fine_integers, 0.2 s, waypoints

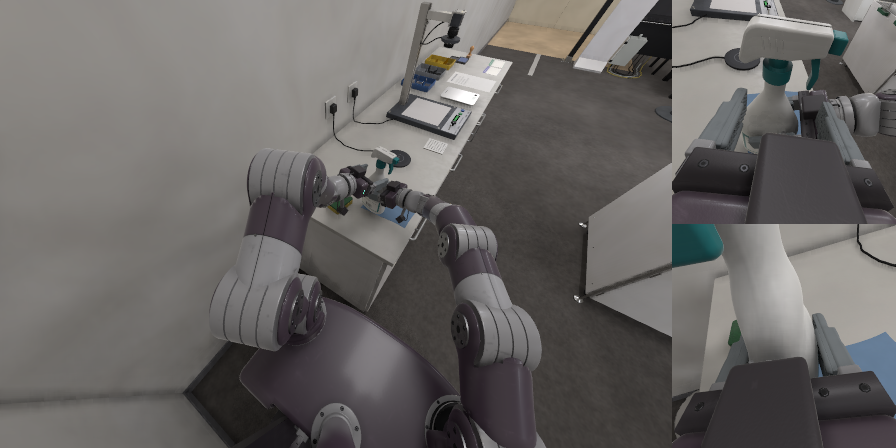R 576 273 119, 15 94 -30, 99 -16 0, 61. L 524 254 227, 92 -21 -32, -23 -97 -2, 78. Camera 3 43 726, 48 33 -81, 57 -82 0
57566,27265,11853,-15715,-13334,-11469,6106,52368,25436,22731,24354,-3020,17618,7816

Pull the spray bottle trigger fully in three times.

57580,27175,12021,-15719,-13333,-11471,5181,51313,27077,21928,24857,-4480,16082,7816
